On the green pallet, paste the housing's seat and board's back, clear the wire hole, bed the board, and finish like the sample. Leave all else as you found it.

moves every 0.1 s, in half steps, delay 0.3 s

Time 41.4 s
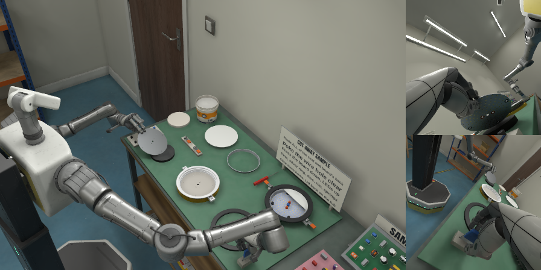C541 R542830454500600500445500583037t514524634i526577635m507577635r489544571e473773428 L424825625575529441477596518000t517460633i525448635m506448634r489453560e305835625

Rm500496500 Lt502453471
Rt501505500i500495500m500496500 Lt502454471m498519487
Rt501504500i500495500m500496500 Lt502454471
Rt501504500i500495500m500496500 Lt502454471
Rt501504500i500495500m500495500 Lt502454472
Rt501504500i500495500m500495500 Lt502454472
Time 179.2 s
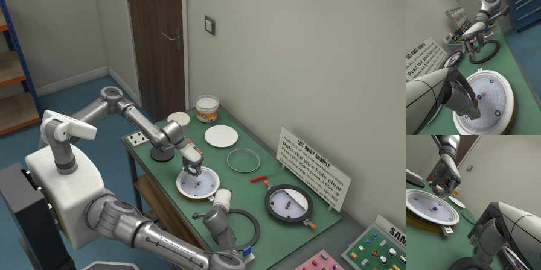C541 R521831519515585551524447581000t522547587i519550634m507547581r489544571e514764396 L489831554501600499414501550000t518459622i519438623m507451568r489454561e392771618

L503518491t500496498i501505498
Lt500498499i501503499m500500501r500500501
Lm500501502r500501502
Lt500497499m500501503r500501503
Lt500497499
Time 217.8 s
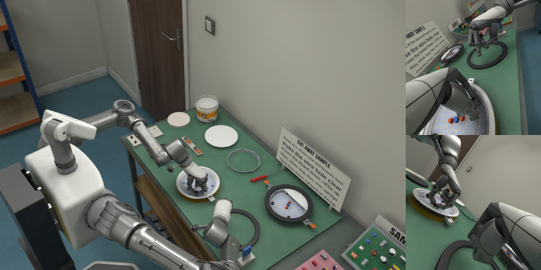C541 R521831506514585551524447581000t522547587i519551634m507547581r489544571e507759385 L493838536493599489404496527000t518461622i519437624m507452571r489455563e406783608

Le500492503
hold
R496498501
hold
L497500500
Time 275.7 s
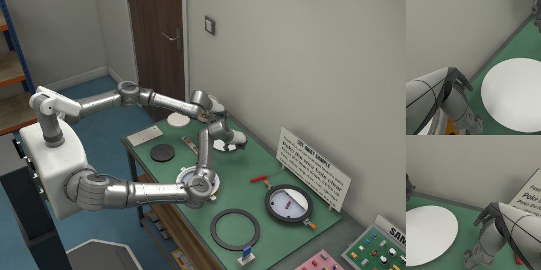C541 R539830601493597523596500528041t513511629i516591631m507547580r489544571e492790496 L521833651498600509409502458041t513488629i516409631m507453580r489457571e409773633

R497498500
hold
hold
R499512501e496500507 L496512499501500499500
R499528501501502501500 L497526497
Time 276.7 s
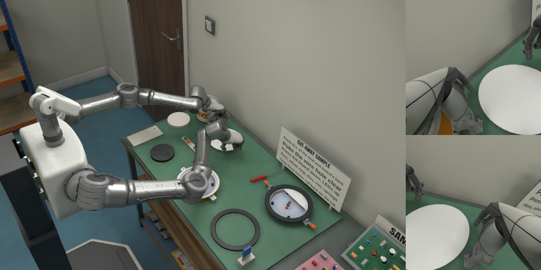C541 R537837608493597524596501527041t513511629i516591631m507547580r489544571e489793503 L522837651505599491407502463041t513488629i516409631m507453580r489457571e408777633

R497500503 L497500492
R496498504 L497498492
R496498504 L497498492
R496498504 L499496493
R496498504t500500501 L499496493
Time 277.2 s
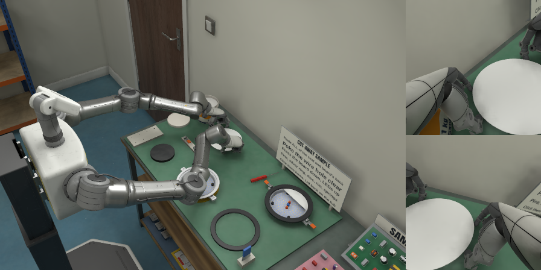C541 R537844609493597524596501527041t513511629i516591631m507547580r489544571e487796504 L523843650506599491407502463041t513488629i516409631m507453580r489457571e409780631

R496498504 L498496490t500501501e507498490
R494498506 Le506496491
R494492506 L499490493
R496486504 L497484494i501502500
R496474501 L497474494
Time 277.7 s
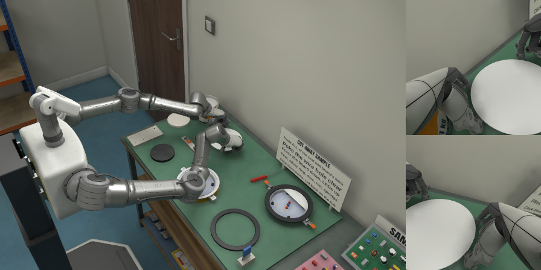C541 R537843610493597524596501527041t512511630i516591631m507547580r489544571e486795506 L523843649506599491407502463042t513489630i516409631m507453580r489457571e409780630

R496466501t500500499 L499466493
R496464501 L497464492t500499499
R496466501 L499466493i502503500
R496476501t500501500i500499500 L499478493
Ri501499500e500488508
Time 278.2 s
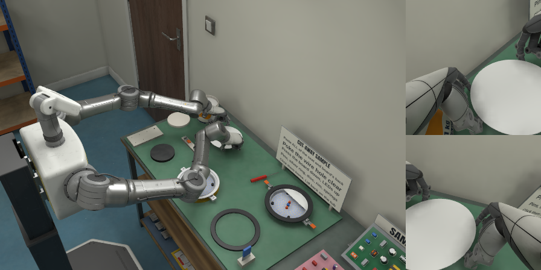C541 R536839611493597524596500527042t512511630i516591631m507547580r489544571e487794506 L523839649506599491407502463043t512490630i515408631m507453580r489457571e408778632

L499496493
Rt500502500 Li501503500
hold
R494494497 L496496487
R489490483 L490490473i501504500
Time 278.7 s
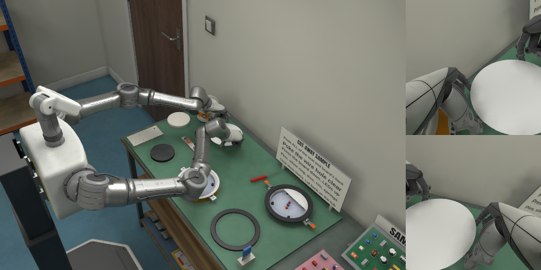C541 R536835611493597524596501527042t512510630i516591631m507547580r489544571e488791505 L523835649506599491407502463042t513489630i516409631m507453580r489457571e408775633

R481484468 L483486458
R473478451 L474480441
R468478441 L470480431500500500500t500499501e476494521
R467484437500498500500 L468484427499498499500
R468492435 L467490425i502504500
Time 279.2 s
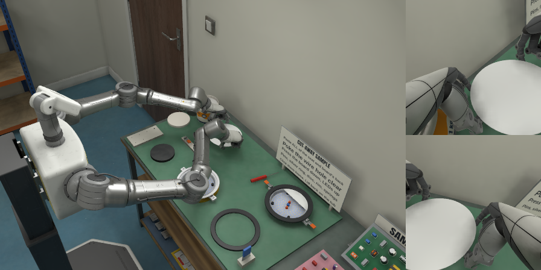C541 R535834607493597524596500527042t512511630i516591631m507547580r489544571e490792501 L522834645506599491407502463042t512489630i516409631m507453580r489457571e405775636

R470496437500498500500t500501499e509506436 L467496425499498501500
R470498437499496501500 L467500425
R468498435500496503500 L465500424500498500500t500499499
R468498435 L465500424500498500500
R468500435500498500500i500499501 L465500424499498501500i501504501
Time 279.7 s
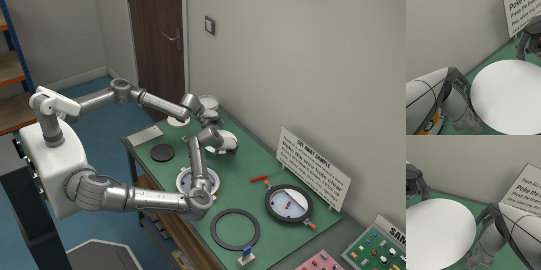C541 R527831590494597524596499528041t513511630i516591631m507547580r489544571e493795482 L513831629507599492408503461041t512489631i516409631m507453580r489457571e398775642

R470500437499496501500t500501500 L467500425499498501500e506508494
R468500435499496501500 L467500425499496501500e507508493
R468500435 L467500425e510510490
R467500437499496501500 L465500424500498500500e508514489
R467498437t500501500i500498499 L464500425500498500500i501503499e510516487
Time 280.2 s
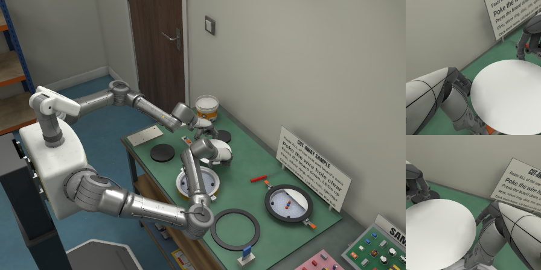C541 R520831573493597524595499532042t513511629i516591632m507547580r489544571e494797464 L505831611507599492409503458041t513489630i516409632m507453580r489457571e396778642

R468498435501496501500 L465500427500498500500i502503499e517514483
R468500435 L465500427499498501500e518514481
R468500435499498501500 L467500425499496501500e520514480
R468500438499496501500t500502500i501500500 L465500427e521518476
R468500438500496500500 L465500427500498500500i501503500e522516474
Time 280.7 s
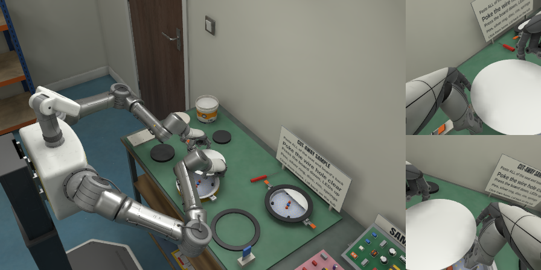C541 R512832555491597524594500535041t512511630i516590631m507547580r489544571e491796445 L496832593507599493411503455041t513489630i516410631m507453580r489457571e398782640

R470498442 L467500431500498500500e522514474
R474498452500498500500 L473500442500498500500e521512476
R481498468499498501500 L481498459e515510481
L490498479i501504500e510504490
Rt500501500 Le504500496
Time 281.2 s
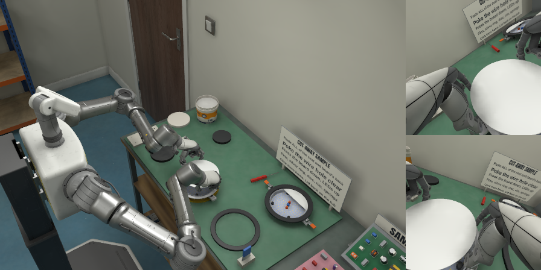C541 R505832538491597524593500538041t513511630i516591631m507547580r489544571e486793427 L488832575508599492412503452041t513489630i517409631m507453580r489457571e403785635

R496498504
hold
L497498494
R494502503 L497502494
R494510503 L497510497
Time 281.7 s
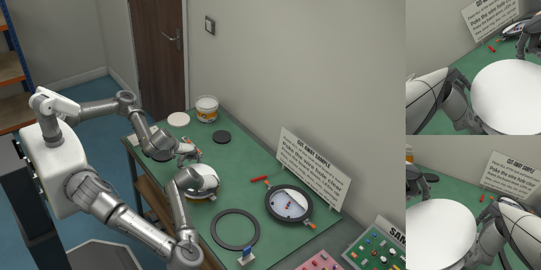C541 R503832534490597523592500539041t512511630i516591631m507547580r489544571e484791423 L485832570507599492413503451041t513489630i516409631m507453580r489457571e404786633

R496514504 L497514497
R496512504 L499512496
R497506503 L497508497
R497502500i501499501 L496502499
R499502499 L497500500
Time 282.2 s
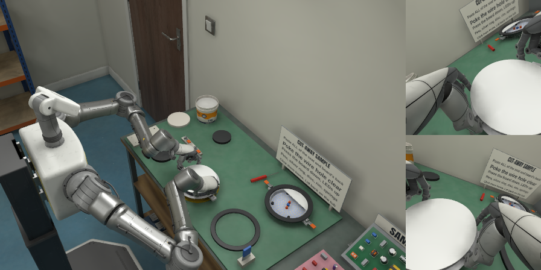C541 R503835534490597523592501539041t513511630i516591631m507547580r489544571e483792423 L485834570507599492413503452041t513489630i516410631m507453580r489457571e404788632

R500502497 L497498503
R501502496 L496498504
R501500493 L494498506
R503500491t500500499i500499499 L493498507i500501500
R503498491i499500499 L493496510t500501500i500499500
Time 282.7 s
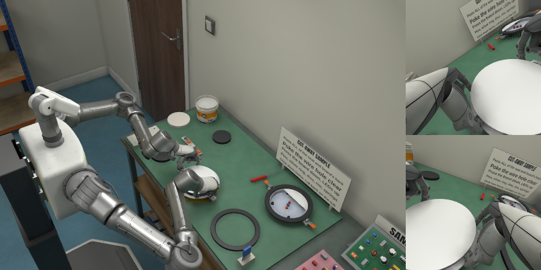C541 R503835533490597523592501539041t513512630i517590632m507547580r489544571e483792422 L485835570507599492413503452040t513488630i517411631m507453580r489457571e403789633

R501482490t500499500e503480491 L493482510i499497500
R503460489e507464487 L492460511
R503452489i500501500e507462490 L492450511
R501454490e506466491 L492454511
R500468494 L496470507
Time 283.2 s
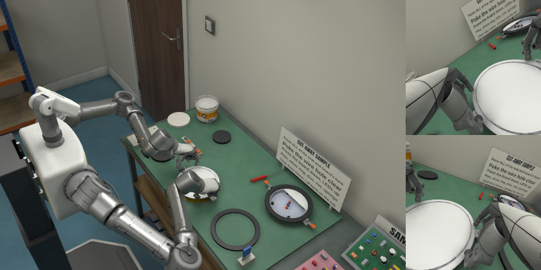C541 R504834531490597523592501538040t513512629i516590631m507547580r489544571e483790420 L484834572507599492412503452040t513489630i517412631m507453580r489457571e402788634

hold
hold
hold
hold
hold
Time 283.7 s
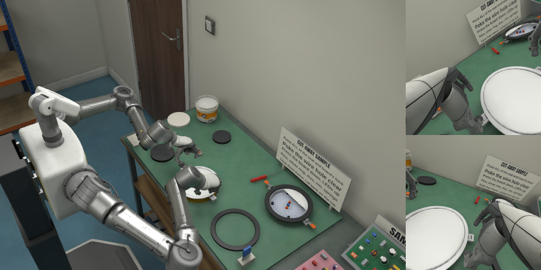C541 R505826529490597523592500538041t513511630i516590631m507547580r489544571e484783418 L483825574507599492412503452041t512489630i516410631m507453580r489457571e402783637

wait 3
R503500494499492499500t501503498i500497498
R511502483499484499500t502506494i500494494
R524504467499470496500t502508493i500491493
R532504456497458494500t502509495i500491495
R538506447496452493500t500500502i500499501
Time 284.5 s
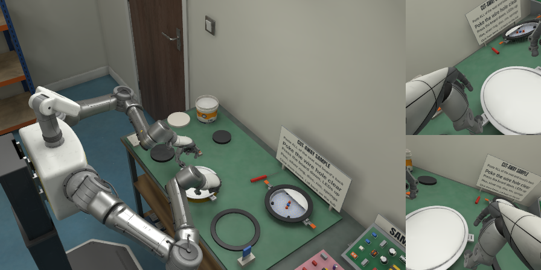C541 R505826529490597522592500540040t513512629i516589631m507547580r489544571e483782417 L483825574507599492412503452041t512489630i516410631m507453580r489457571e402783637

R539506446494452492500t500505500i501495498m500500498r500500498 L496498501
R540508447496450493500t499497500i500497499m500500501r500500501
R540506447496450493500t500501498i500499499m500500501
R540506444496450493500t500501499i500500501
R540506444494452492500
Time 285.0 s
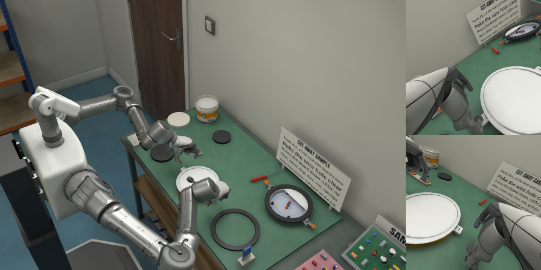C541 R514828517488598514571499571027t514520624i517579625m507547579r489544570e478768406 L483825574507599492412503452041t512489630i516410631m507453580r489457571e402783637

R539506446494452492500t500503500
R538506447493450493500t500503499i500497499r500500499
R536508449494448494500t500502500i500500499
R536508449494448494500t500501500i500501500
R535508447493448493500
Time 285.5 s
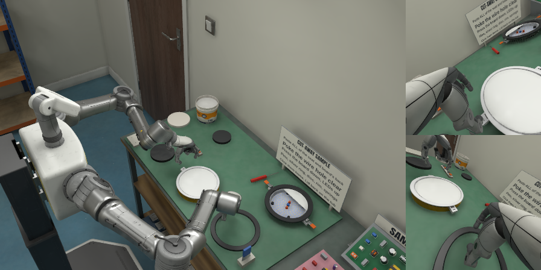C541 R526831502490599505533499594023t515522623i517577624m507547580r489544572e477757405 L483825574507599492412503452041t512489630i516410631m507453580r489457571e401783637

R535508447493448493500
R535506447494450492500r500500501
R536508446493450493500
R535508447493450493500
R532510450491452494500
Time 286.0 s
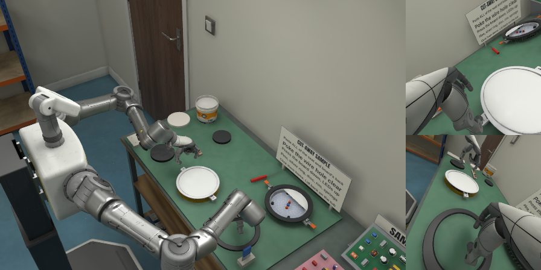C541 R536833488496600497487502599022t515524622i517577624m507547580r489544571e481762409 L483825574507599492412503452041t512489630i516410631m507453580r489457571e401783637

R524506462493464496500
R514504474494476497500
R506500489
hold
hold
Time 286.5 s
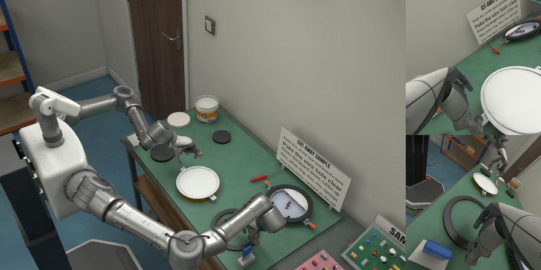C541 R546836475504600494449507586022t515524622i517577624m507547580r489544572e486768417 L483825575507599492412503452041t512489630i516410631m507453580r489457571e401783637

hold
R497514500499498499500e503504508
R497530500
R496536501
R496534501
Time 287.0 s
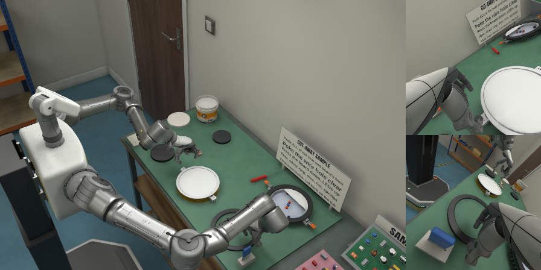C541 R547836473504600492445509583022t515524622i517577624m507547580r489544572e486768418 L483825575507599492412503452041t512489630i516410631m507453580r489457571e401783637

R497526500
R497518500
R497508500
hold
hold
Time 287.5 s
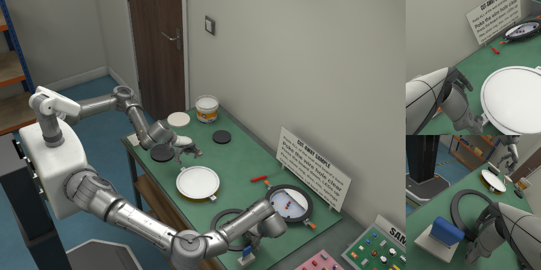C541 R547845473505600492444509582022t515524622i517577624m507547580r489544572e487772420 L483825574507599492412503452041t512489630i516410631m507453580r489457571e401783637

Rt500502500i500499501
Rt501505500i500496501
Rt501505500
Rt501505500i501496501
R497504497t501505500i501495500
Rt501505500
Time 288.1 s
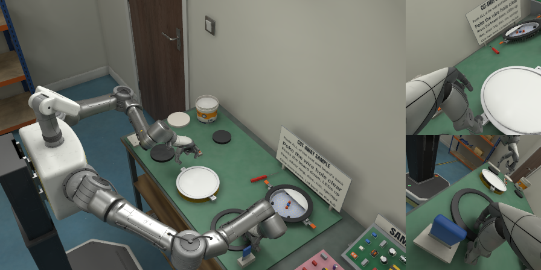C541 R547845473505600492444509582019t516526622i517576623m507547580r489544572e487772420 L483825575507599492412503452041t512489630i516410631m507453580r489457571e401783637

R499504496t500501500i500495500
Rt500499500i500495500
hold
Ri501495501
hold
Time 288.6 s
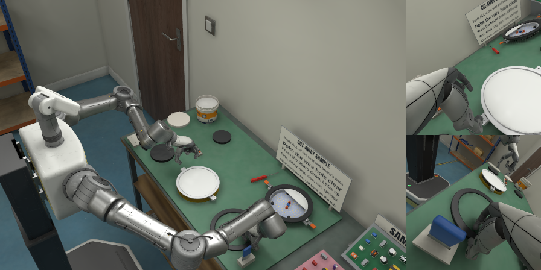C541 R547845474505600492444509582011t517533622i518572623m507547580r489544572e487773420 L483825575507599492412503452041t512489630i516410631m507453580r489457571e401783637

Ri501495500
Ri500494500
Ri500495500
Ri500495500
Ri501495500
Rt500502499i500498499
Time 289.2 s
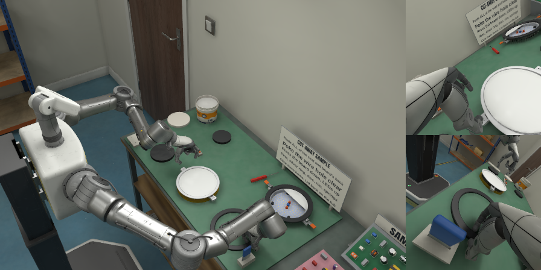C541 R547845474505600492444509582009t517532622i518566624m507547580r489544572e487773420 L483825575507599492412503452041t512489630i516410631m507453580r489457571e401782637

Rt501506498i501495498m500500498r500500498
Rt501510497i501492496m500500496r500500497
Rt501510497i502491496r500500497
R496498499t500509498m500500497r500500497
R496486499t500508498m500500497r500500497
R497470500t500508498m500500497r500500497
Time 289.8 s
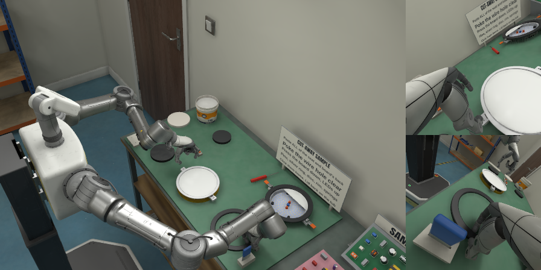C541 R547846473505600492444509582006t517533621i519564623m507547578r489544570e487773420 L483825574507599492412503452041t512489630i516410631m507453580r489457571e401782637

R497448500t500508498m500500497r500500497
R496436501t500508498m500500497r500501497
R497438500
R497454500t500508498m500500497r500501497
R499474501
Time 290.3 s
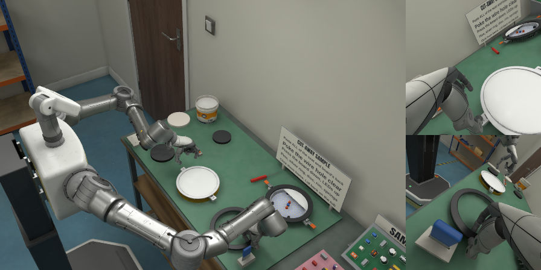C541 R547841473505600492444510582005t517534622i519564623m507547573r489544565e487770419 L483825574507599492412503452041t512489630i516410631m507453580r489457571e401782637

R499490501t501508498m500501497r500501498
hold
hold
R487496513500502500500 L496498504500508500500t501498498i500501498
R475494526500506500500e499494496 L494498509501516501500t501495495i500505495
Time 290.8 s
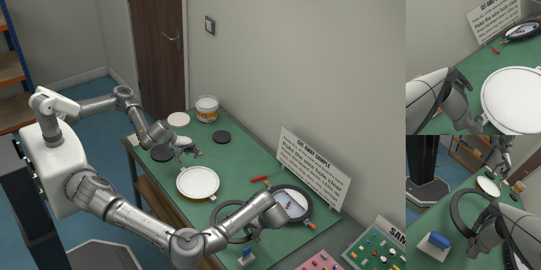C541 R547831473505600492444510582006t517534622i519564623m507548569r489545561e486766418 L483825575507599492412503452041t512489630i516410631m507453580r489457571e401782637

R458492548500510500500e496490493 L493496516503524500500t501495495i500505495e482482521
R443492567500512503500e496490493 L492496517504532501500t501495496i500505495
R433492577500514503500 L492496520504534501500t501497497i500504497
R432494581500514503500 L492498520504534501500i500504498
R432492581500514503500 L493496518504534501500t500498499i500504500
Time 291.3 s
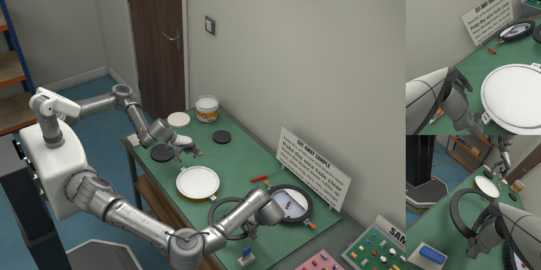C541 R543831479505599491447510585006t517534622i519564623m507548568r489546561e485764416 L482825576506600493408503461034t514485625i516415627m507453580r489457571e399781640

R432492581500514503500 L492498517504536501500i501505500
R432492581500516503500 L492498517503534500500t501497500i501505500
R430492583500516503500 L492496520503534500500t501496500i501505500
R430492583500514503500 L492496520504534501500i500505500
R432494581500514503500e519510532 L492498517504534501500t500497500i500505500
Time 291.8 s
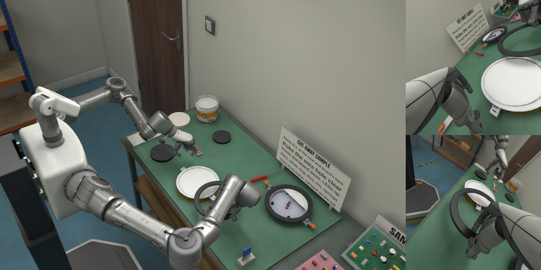C541 R526829500501599489458510590006t517534622i519564623m507548568r489546561e485763416 L481825581502600496400502493027t515481622i517422624m507453580r489457571e392775646

R434494578501514501500 L493498513503528503500t501496500i501505500
R439492574500514500500 L494496511501520501500t501495500i501505500
R451494556500510500500 L494498506500512500500t501495500i501505500
R468494536501506501500 L497498503500504500500t501495500i500505500
R483496517 L497498500t501495500i500505500
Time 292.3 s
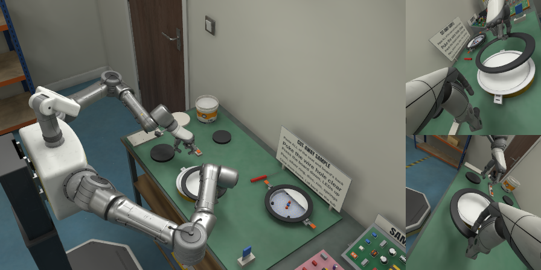C541 R508828521498599488471511595006t517534622i519564623m507548568r489546561e489765422 L479825586500600500403500523018t515476622i518429624m507453580r489457571e387769650

Lt501495500i500505500
Lt501495500i501505500
Lt501495500i501506500
Lt501495500i501506499
Lt501495500i500505499
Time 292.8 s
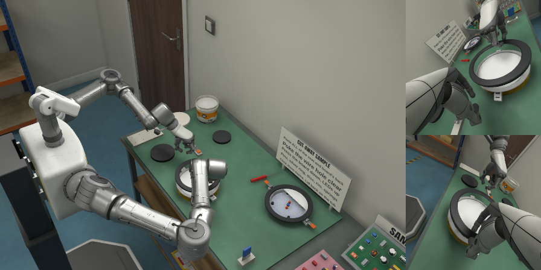C541 R501827530497599488476511596006t517534622i519564623m507548568r489546561e491768427 L479825586500600500404500528006t517468622i519437624m507453580r489457571e386768651

L499498501t501495500i500503500
L499500501t501495500
Lt501496500
Lt501495500
Lt500497499i500504498m500500499r500500499
